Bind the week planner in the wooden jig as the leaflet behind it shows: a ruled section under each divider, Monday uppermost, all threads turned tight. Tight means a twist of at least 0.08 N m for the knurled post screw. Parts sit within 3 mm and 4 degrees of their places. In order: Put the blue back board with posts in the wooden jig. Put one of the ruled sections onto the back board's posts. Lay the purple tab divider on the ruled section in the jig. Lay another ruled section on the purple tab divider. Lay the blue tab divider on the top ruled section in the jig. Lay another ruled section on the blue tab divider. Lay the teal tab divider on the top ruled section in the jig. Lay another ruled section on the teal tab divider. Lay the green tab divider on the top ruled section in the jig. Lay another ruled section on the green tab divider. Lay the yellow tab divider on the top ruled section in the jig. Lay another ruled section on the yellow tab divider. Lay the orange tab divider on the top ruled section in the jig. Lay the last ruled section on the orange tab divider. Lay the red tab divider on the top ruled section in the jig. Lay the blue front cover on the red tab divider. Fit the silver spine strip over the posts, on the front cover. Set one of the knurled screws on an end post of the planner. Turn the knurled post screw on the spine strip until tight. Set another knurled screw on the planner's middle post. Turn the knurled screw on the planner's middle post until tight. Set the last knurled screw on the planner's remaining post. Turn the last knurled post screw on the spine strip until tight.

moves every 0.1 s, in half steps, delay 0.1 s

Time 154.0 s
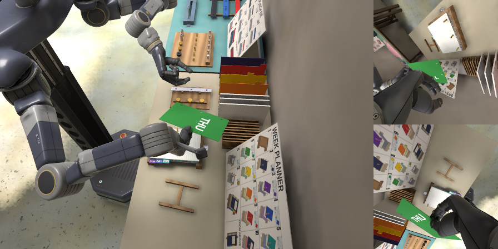C557 R491665349533535587483594469000t515540623i522551625m506551624r490541557l478541552e407648306 L494653402595524480531442575012t515467624i524439626m506439625r490459564l479460557e471635502

R448590464521480497500 L557530509471484518500
R450594477521480497500 L557536509471482518500
R456598490519480498500m500492496r500502499e470548516 L557540509471482518500l500500501
R462600504516482497500e481542520 L555546510471484518500
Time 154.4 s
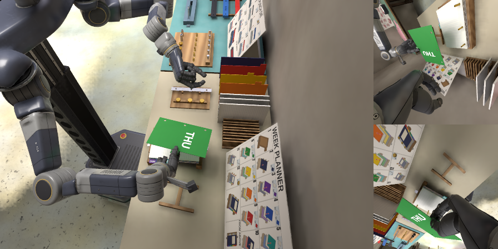C557 R479685342521519596490598483000t515540623i522551625m506551624r490542556l478542551e396663308 L507661403593535486526464590012t515467624i524440626m506439625r490459565l478460559e466648506

R470596516513486499500e487542524 L555552510473484517500
R481584526508492498500e496536524 L555562510473484517500
R490566527504496500500 L553572509473484517500
R496542520 L545582508476486515500
